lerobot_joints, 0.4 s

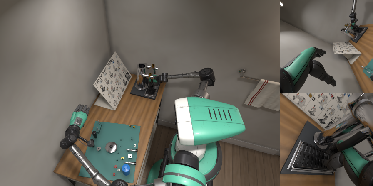R joints 77 105 -99 100 52 -28 36, 387 -626 842, 0 -22 -97, 96 -28 6, 3, tips 15 34 124, 16 58 125, 7 45 63, -10 42 56, -22 42 51. L joints 82 25 -43 65 108 -67 -73, 643 30 1162, 42 -50 -76, 14 86 -49, 96, tips 15 12 123, 21 -106 124, 4 -106 125, -13 -107 122, -28 -104 102. Torso joints 252. Base. Camera 169 501 2084, 18 -62 -76, -95 -30 2
{"right_j1.pos": 77.2, "right_j2.pos": 105.1, "right_j3.pos": -98.7, "right_j4.pos": 100.2, "right_j5.pos": 51.8, "right_j6.pos": -28.1, "right_j7.pos": 36.2, "right_grip.pos": 3, "right_thumb_x.pos": 15.3, "right_thumb_y.pos": 33.7, "right_thumb_z.pos": 124.4, "right_index_x.pos": 15.8, "right_index_y.pos": 57.8, "right_index_z.pos": 125.4, "right_middle_x.pos": 6.7, "right_middle_y.pos": 45.0, "right_middle_z.pos": 62.9, "right_ring_x.pos": -10.1, "right_ring_y.pos": 42.2, "right_ring_z.pos": 56.3, "right_little_x.pos": -21.8, "right_little_y.pos": 41.6, "right_little_z.pos": 51.3, "left_j1.pos": 81.7, "left_j2.pos": 24.9, "left_j3.pos": -42.7, "left_j4.pos": 65.4, "left_j5.pos": 108.3, "left_j6.pos": -66.5, "left_j7.pos": -72.7, "left_grip.pos": 100, "left_thumb_x.pos": 15.0, "left_thumb_y.pos": 12.0, "left_thumb_z.pos": 123.1, "left_index_x.pos": 21.1, "left_index_y.pos": -105.7, "left_index_z.pos": 124.2, "left_middle_x.pos": 4.0, "left_middle_y.pos": -106.2, "left_middle_z.pos": 125.3, "left_ring_x.pos": -12.5, "left_ring_y.pos": -106.9, "left_ring_z.pos": 121.5, "left_little_x.pos": -28.1, "left_little_y.pos": -104.4, "left_little_z.pos": 102.2, "t1.pos": 252.1, "forward.pos": 0.0, "left.pos": 0.0, "turn_left.pos": 0.0}

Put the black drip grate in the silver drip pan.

{"right_j1.pos": 76.8, "right_j2.pos": 103.6, "right_j3.pos": -100.6, "right_j4.pos": 99.0, "right_j5.pos": 48.4, "right_j6.pos": -26.5, "right_j7.pos": 39.9, "right_grip.pos": 0, "right_thumb_x.pos": 16.2, "right_thumb_y.pos": 42.1, "right_thumb_z.pos": 122.2, "right_index_x.pos": 16.8, "right_index_y.pos": 49.5, "right_index_z.pos": 122.0, "right_middle_x.pos": 6.6, "right_middle_y.pos": 45.1, "right_middle_z.pos": 63.2, "right_ring_x.pos": -10.5, "right_ring_y.pos": 41.8, "right_ring_z.pos": 56.8, "right_little_x.pos": -21.1, "right_little_y.pos": 40.8, "right_little_z.pos": 52.0, "left_j1.pos": 81.7, "left_j2.pos": 25.0, "left_j3.pos": -42.7, "left_j4.pos": 65.4, "left_j5.pos": 108.3, "left_j6.pos": -66.6, "left_j7.pos": -72.7, "left_grip.pos": 100, "left_thumb_x.pos": 15.0, "left_thumb_y.pos": 12.0, "left_thumb_z.pos": 123.1, "left_index_x.pos": 21.1, "left_index_y.pos": -105.7, "left_index_z.pos": 124.2, "left_middle_x.pos": 4.0, "left_middle_y.pos": -106.2, "left_middle_z.pos": 125.3, "left_ring_x.pos": -12.5, "left_ring_y.pos": -106.9, "left_ring_z.pos": 121.5, "left_little_x.pos": -28.1, "left_little_y.pos": -104.4, "left_little_z.pos": 102.2, "t1.pos": 252.1, "forward.pos": 0.0, "left.pos": 0.0, "turn_left.pos": 0.0}
